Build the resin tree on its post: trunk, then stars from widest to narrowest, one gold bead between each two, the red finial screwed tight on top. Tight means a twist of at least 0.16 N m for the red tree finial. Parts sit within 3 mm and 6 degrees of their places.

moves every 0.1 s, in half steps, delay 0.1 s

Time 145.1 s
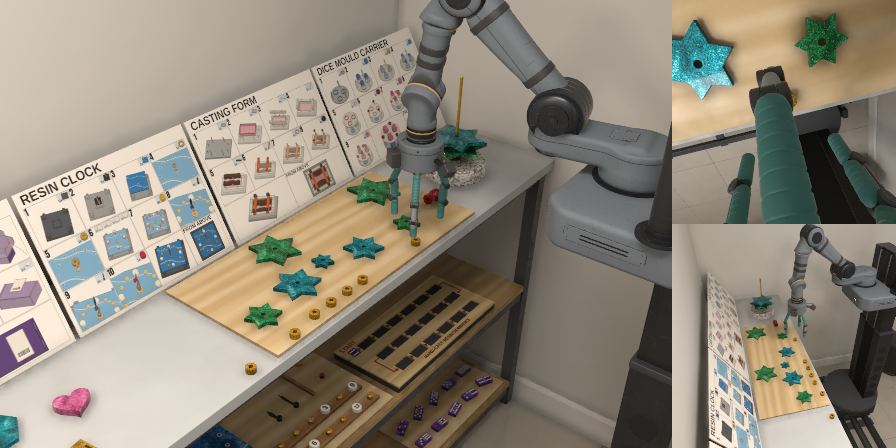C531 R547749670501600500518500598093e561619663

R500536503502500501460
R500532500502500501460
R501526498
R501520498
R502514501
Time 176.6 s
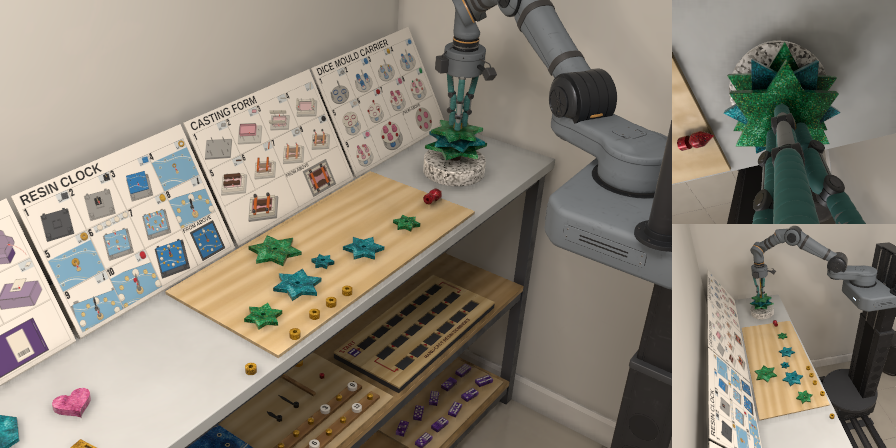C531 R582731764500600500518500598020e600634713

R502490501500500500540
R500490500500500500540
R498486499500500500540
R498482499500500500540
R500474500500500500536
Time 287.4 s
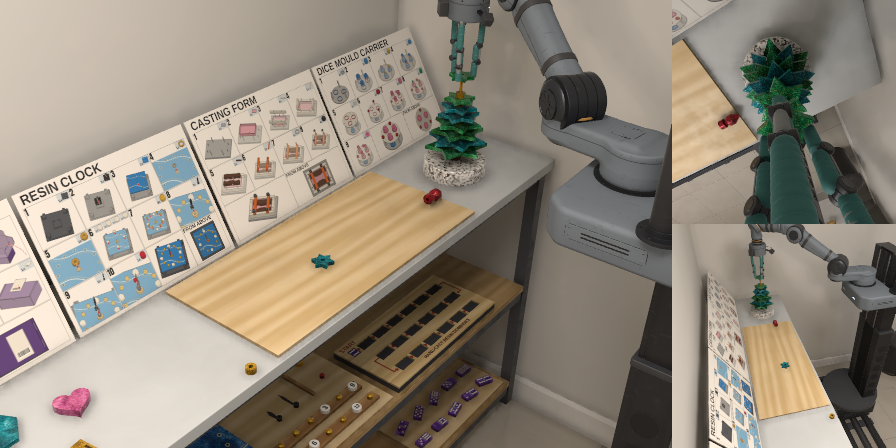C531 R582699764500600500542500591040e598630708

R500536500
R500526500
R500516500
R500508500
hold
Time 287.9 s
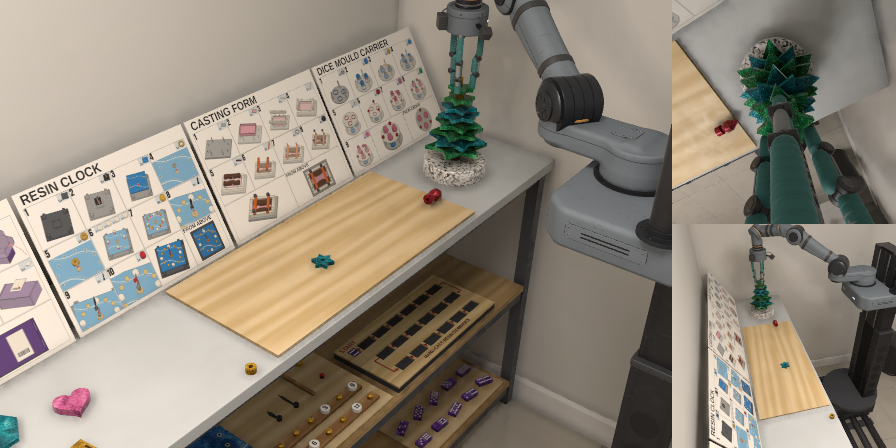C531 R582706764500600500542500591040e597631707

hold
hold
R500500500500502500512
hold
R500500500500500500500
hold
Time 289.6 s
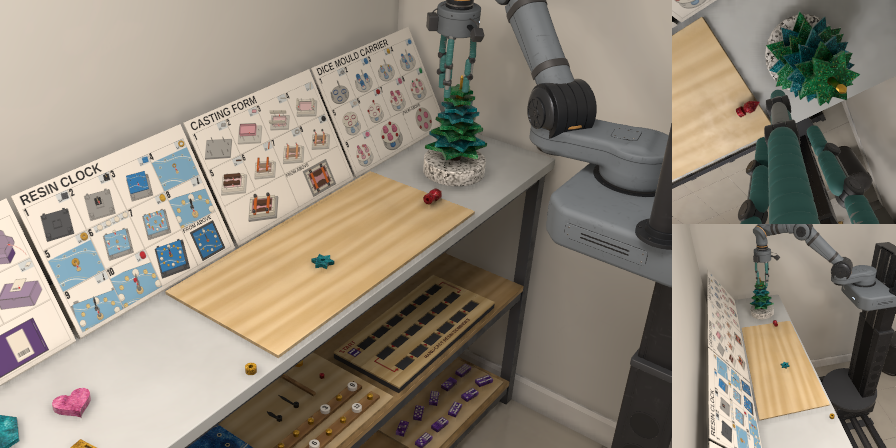C531 R571702744499600501541500591053e589620686

R448526406500496497500
R448524406500496497500
R447524403498496499500
R447524403497496500500
R449524407500496500500
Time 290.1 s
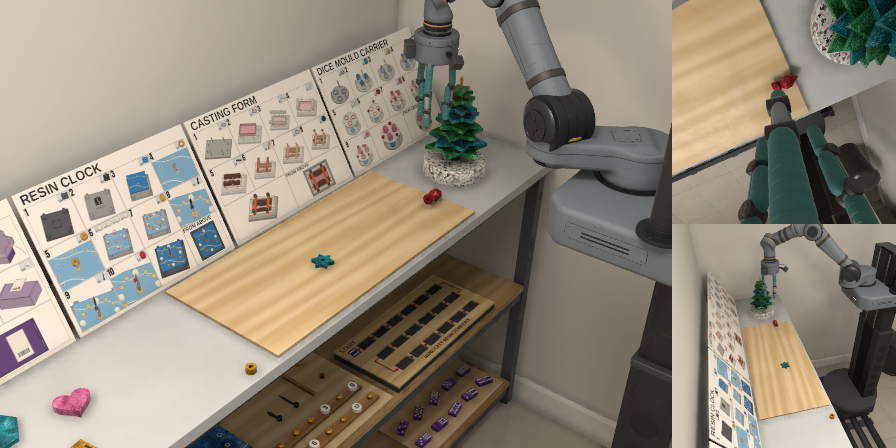C531 R556709718500600500537500593053e581615667

R448524406500496500500
R448524406500494500500
R446524405e473506440
R448524406498496499500
R449524405498496499500
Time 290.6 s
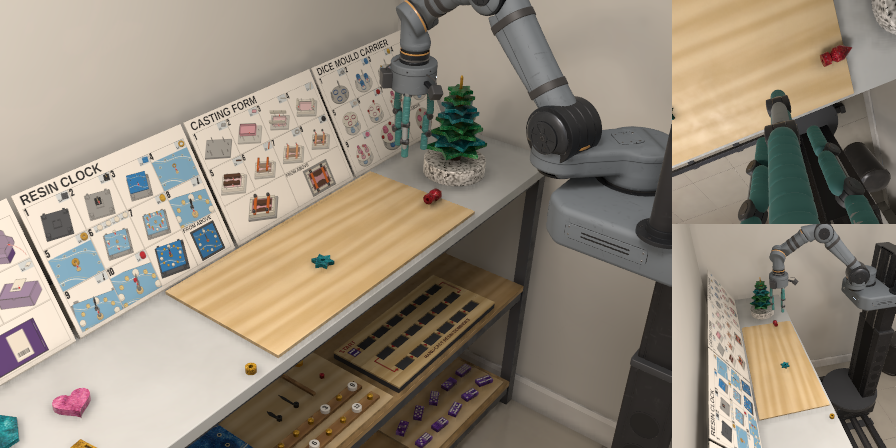C531 R541716693500600501534500594053e573615650

R448526406500496500500
R448526406499496502500
R448524406499494502500
R448524406500494500500
R446526405500496500500
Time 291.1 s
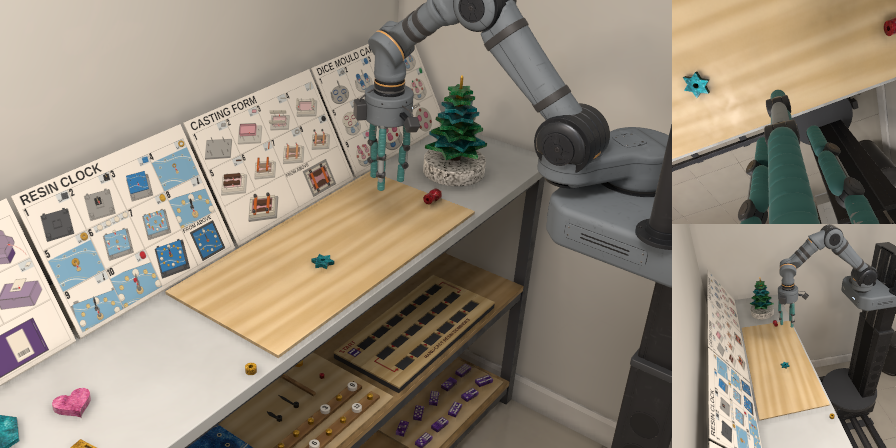C531 R526723667500600500529500596053e565617636

R446526405500496500500
R448524406499496502500e471526446
R448524406499496502500
R448524406499496502500
R446526408499494502500
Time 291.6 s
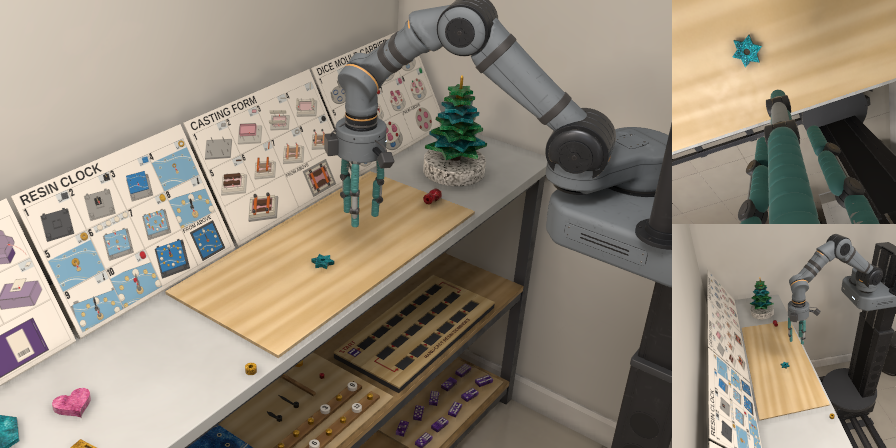C531 R512730642501600500526500597053e556624621

R446526408
R446526405499496502500
R448524406499494502500
R446524408
R446526408500496503500
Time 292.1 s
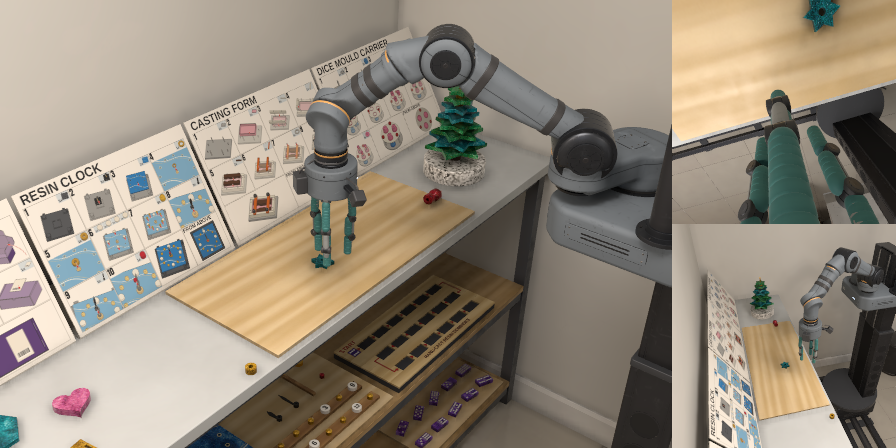C531 R497737616501600500522500598053e546635608

R446526408499496502500
R445524409499494502500
R453522423
R465516444
R478508469499498502500
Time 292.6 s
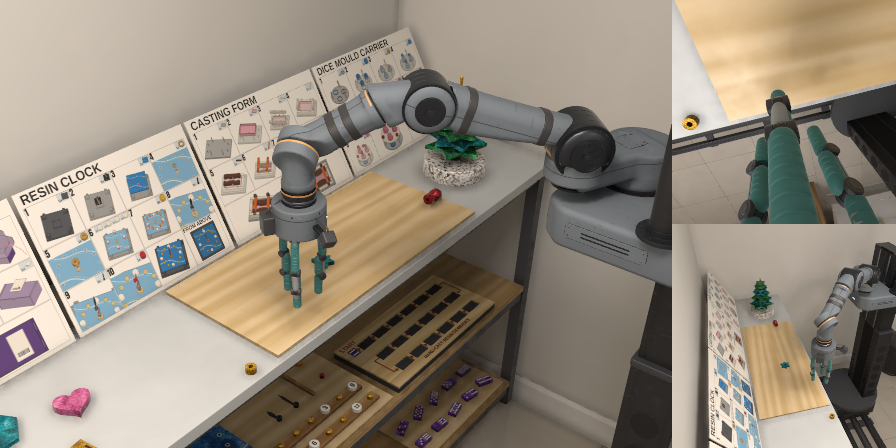C531 R484743593501600501518499598053e539651597

hold
hold
R499500502
hold
B500504500
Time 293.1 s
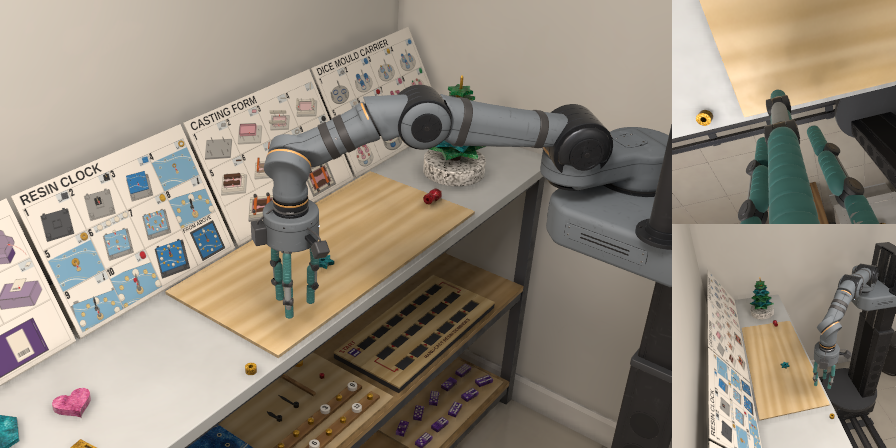C531 R482744591500600500518500598053e538653597

B500516500
B500532501
B500546501
B500551501
B501549501
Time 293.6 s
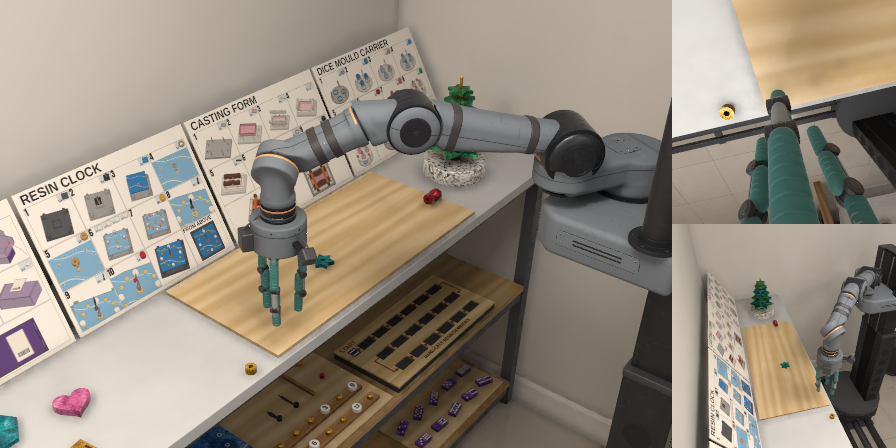C531 R472744579500600500517500598053e527653582

B501540500
B500526500
hold
hold
hold
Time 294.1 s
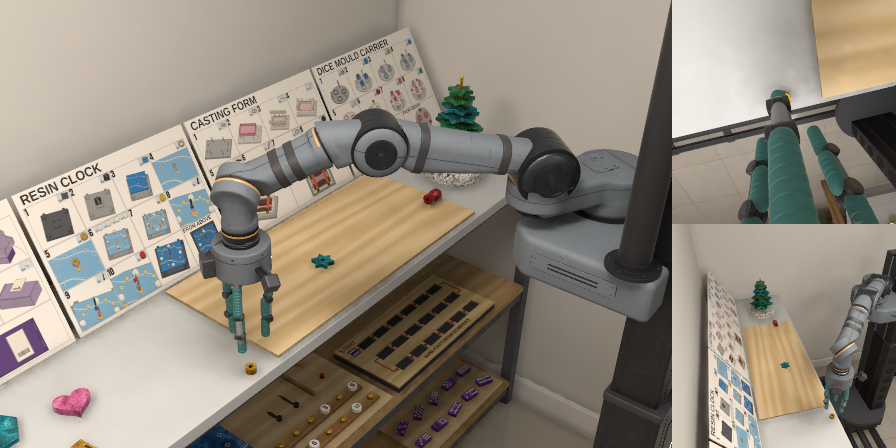C531 R462744566501600501517499599053e519653573

hold
hold
hold
hold
hold
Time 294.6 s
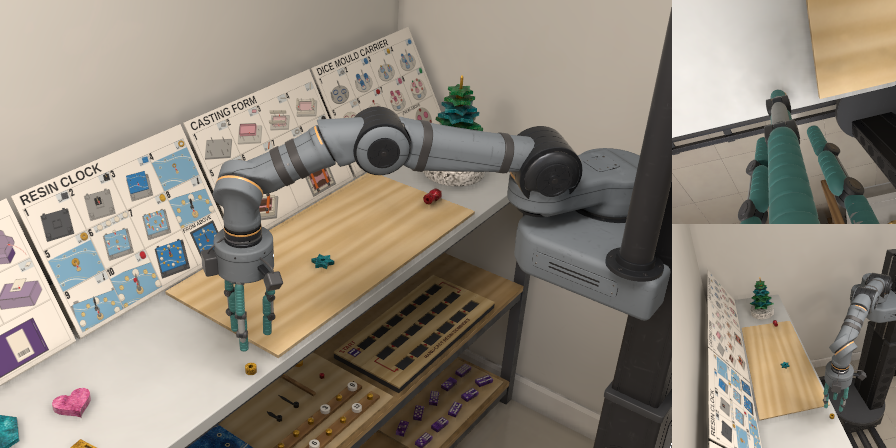C531 R463744567500600500517500599053e519653573

hold
hold
R500524500500500500481
R500548500
R500564500
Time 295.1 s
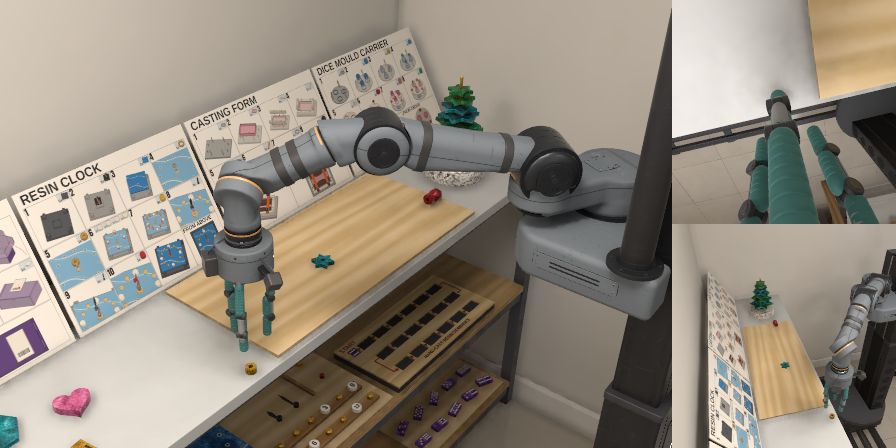C531 R463747567500600500517500599048e518656573

R497568500
R498558499
R498542499
R498526499
R499518502
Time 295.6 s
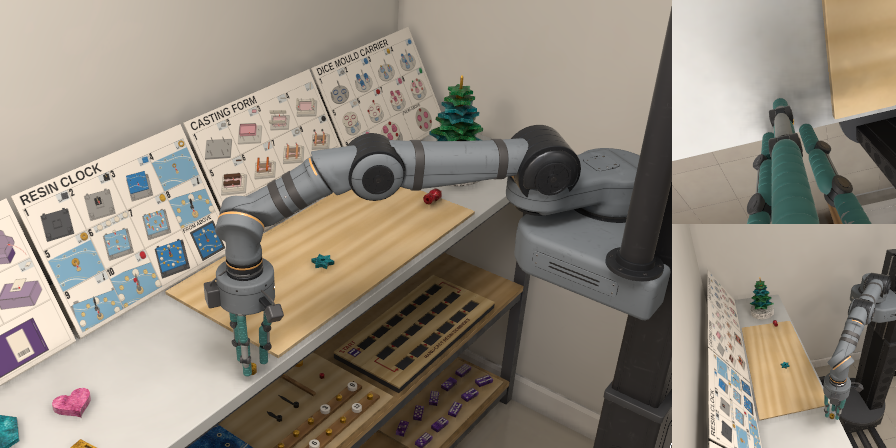C531 R463762567501600500517500599034e517666574

R500510500
hold
hold
hold
R499500502500500500484
hold
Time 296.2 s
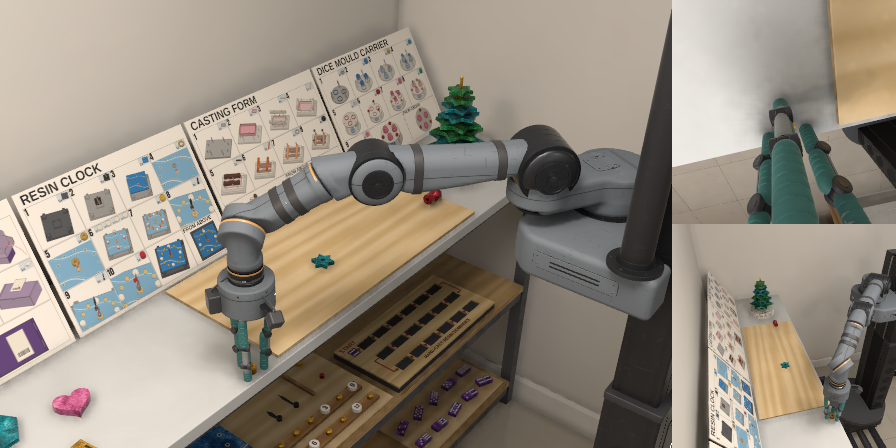C531 R463764567500600500517500599034e517667574

hold
hold
hold
R500500500500500500495
R502486501
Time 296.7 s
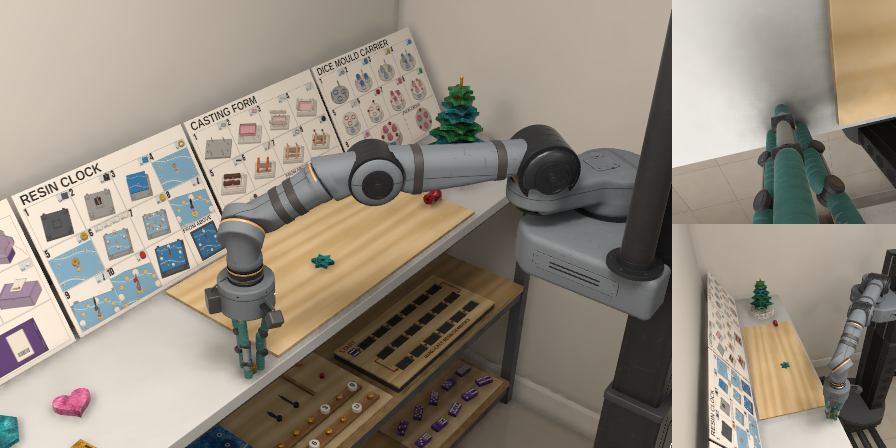C531 R463764567500600500517500599020e517667574

R506466509
R516450529
R534448558
R546450579e528418533
R550452587e530428540
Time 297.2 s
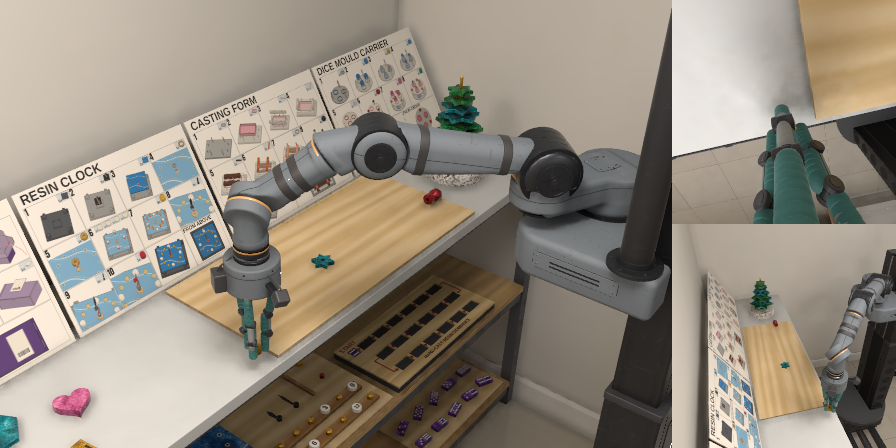C531 R467753576499600500517500599020e521649578

R551454585
R550458587
R549460589
R549460589
R549458589
